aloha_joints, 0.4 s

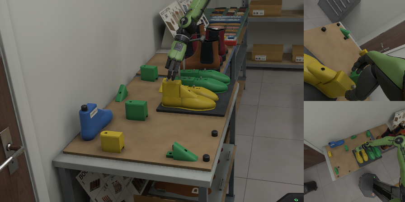R joints -48 101 88 10 64, 445 -522 173, 18 -26 -95, 83 56 0, 54, tips 15 12 124, 24 81 125, 6 82 125, -10 40 66. Torso joints 855. Base. Camera 1468 648 746, -56 -72 -41, -77 63 -7
[-0.845, 1.765, 1.532, 0.175, 1.114, 0.56, 0.015, 0.012, 0.124, 0.024, 0.081, 0.125, 0.006, 0.082, 0.125, -0.010, 0.040, 0.066, 0.855, 0.000, 0.000, 0.000]

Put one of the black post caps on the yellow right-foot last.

[-0.844, 1.768, 1.536, 0.172, 1.116, 0.56, 0.015, 0.012, 0.124, 0.024, 0.081, 0.125, 0.006, 0.081, 0.125, -0.010, 0.041, 0.066, 0.855, 0.000, 0.000, 0.081]
